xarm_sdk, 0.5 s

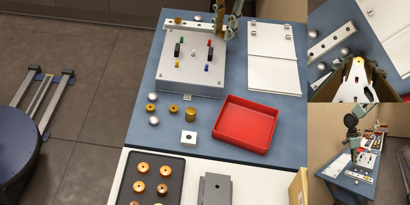R 988 175 80, 0 0 -100, 75 -66 0, 35. Camera 916 -806 782, -10 66 -74, 99 17 1
arm.set_servo_cartesian([988.5, 175.3, 79.7, 179.8, 0.0, 48.7])
arm.set_gripper_position(169)

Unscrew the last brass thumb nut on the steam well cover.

arm.set_servo_cartesian([988.9, 175.1, 79.1, 179.9, 0.1, 41.4])
arm.set_gripper_position(68)
